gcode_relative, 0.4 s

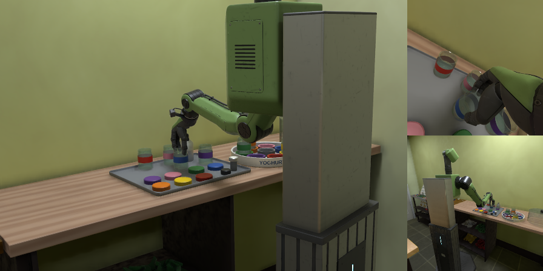R 656 -297 78, 0 0 -100, 93 -38 0, 47, tips 15 14 124, 24 77 126, 6 76 126, -10 40 66. Base. Camera -599 920 496, 67 -72 -21, -74 -68 -3

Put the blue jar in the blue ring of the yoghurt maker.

G91 G1 X0.1 Y-0.2 Z5.4 A0.0 B0.0 C0.0 S29.5
M100 (thumb) 1.9 15.1 -3.3
M100 (index) -0.5 -8.8 -0.7
M100 (middle) 0.0 -8.2 -1.1
M100 (ring) 0.0 -0.1 -5.1
